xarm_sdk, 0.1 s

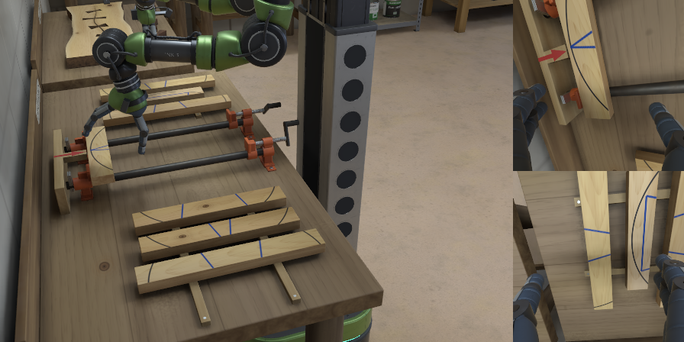R 321 -483 168, 0 0 -100, 0 100 0, 126, tips 0 -75 146, 12 74 147, -12 74 147. L 502 76 141, 39 -14 -91, -86 31 -41, 122, tips 0 70 145, 12 -69 147, -12 -69 147. Base. Camera 546 1368 799, -26 -81 -52, -95 31 -2
right.set_servo_cartesian([321.4, -483.0, 168.0, 179.9, 0.0, 180.0])
right.set_gripper_position(850)
right.move_thumb(0.0, -74.9, 145.6)
right.move_index(11.5, 73.7, 146.7)
right.move_middle(-11.5, 73.7, 146.7)
left.set_servo_cartesian([501.8, 75.9, 141.3, -155.7, 0.1, -109.6])
left.set_gripper_position(821)
left.move_thumb(0.0, 70.0, 145.5)
left.move_index(11.5, -69.0, 146.8)
left.move_middle(-11.5, -68.8, 146.8)
base.move(0.0, 0.0, 0.0)

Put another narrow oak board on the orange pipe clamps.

right.set_servo_cartesian([321.3, -483.2, 167.9, 179.9, 0.1, 180.0])
right.move_index(11.5, 73.6, 146.8)
right.move_middle(-11.5, 73.6, 146.8)
left.set_servo_cartesian([471.4, 126.6, 140.7, -155.7, 0.1, -121.1])
left.set_gripper_position(825)
left.move_thumb(0.0, 70.4, 146.0)
left.move_index(11.5, -68.4, 146.7)
left.move_middle(-11.5, -68.3, 146.7)
base.move(0.1, -0.1, 0.0)
